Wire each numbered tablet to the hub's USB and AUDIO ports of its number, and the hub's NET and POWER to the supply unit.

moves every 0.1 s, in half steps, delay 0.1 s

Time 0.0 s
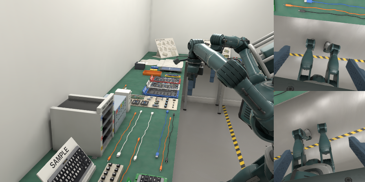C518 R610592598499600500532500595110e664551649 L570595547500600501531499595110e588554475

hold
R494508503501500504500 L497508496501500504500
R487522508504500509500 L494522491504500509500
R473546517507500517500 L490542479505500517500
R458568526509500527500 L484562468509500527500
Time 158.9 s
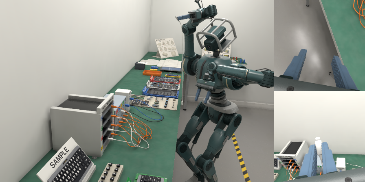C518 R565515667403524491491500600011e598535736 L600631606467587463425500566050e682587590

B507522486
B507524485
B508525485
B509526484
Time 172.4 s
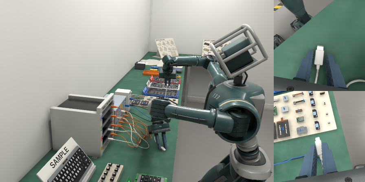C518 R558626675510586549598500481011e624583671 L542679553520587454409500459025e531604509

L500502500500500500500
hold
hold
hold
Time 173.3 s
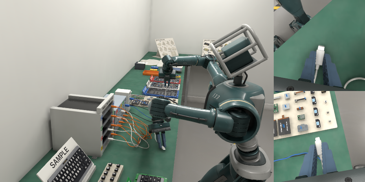C518 R557626672508586550599500484011e622582670 L542677553518587454407500464015e531602509

R460496426500478500500 L488454488500532500500e503458495
R455494417500474500500 L481458483500534500500
R454494413498474502500 L476464480500534500500
R454496413498474500500 L474468478498534500500
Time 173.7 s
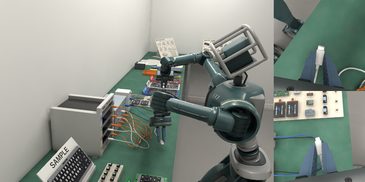C518 R548625656500586550600500500011e613575666 L539668551507587451401500486015e531594507

R454494415500474500500 L471470477498536500500
R453494417500474500500 L471472477500536500500
R454496415498474500500e446470459 L471474475500534500500
R454494415498474500500e447472455 L471476473500534500500
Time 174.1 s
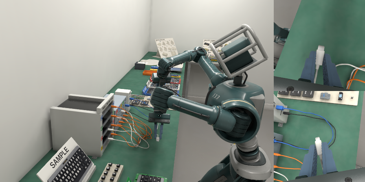C518 R538623637490586549598500520011e600569658 L533661546493587451401500513015e531589502

R454494415500474500500e447478453 L470482471500536500500
R454494415500474500500e448484450 L468486469500536500500
R454494413498474500500e450486450 L468488467498534500500
R454494413498474502500e452490448 L468490467498534500500
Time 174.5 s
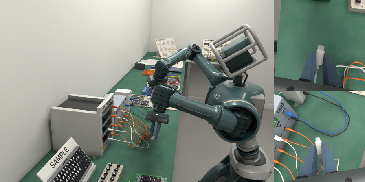C518 R529622618481586547592499539011e588563647 L526656539480587455408500540015e531584494

R454496415500474502500e454492445 L470492467500536500500
R460496422500476500500 L470492467500536500500
R475496452500486500500 L468490467500536500500
L475492476500526500500
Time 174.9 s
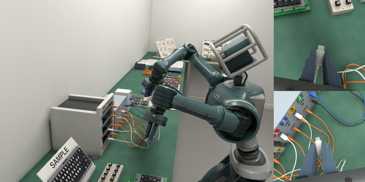C518 R519621599472587542583500556011e578562635 L519654532468586461422500563015e531581483

R500500500498498500500 L490496490500512500500
hold
R500500502 L500500500
hold
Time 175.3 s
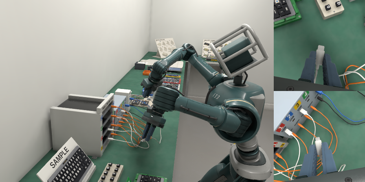C518 R518621597471587540582500558011e578562634 L516653529464587466431500572015e532580477

hold
L495498497500504500500
R500500498 L490498492500508500500
R494500489500498500500 L485496484500516500500
R487498474500492500500 L482494477500524500500
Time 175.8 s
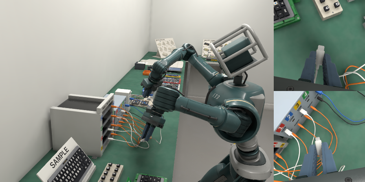C518 R518621597471587541582500558011e578562634 L515653528463587467433500574015e532580475

R477496453500486500500 L475492472500530500500
R466496435500482502500 L470492469500534500500
R457498418500476502500 L470490467500536500500
R453496407500472500500 L470490469500536500500
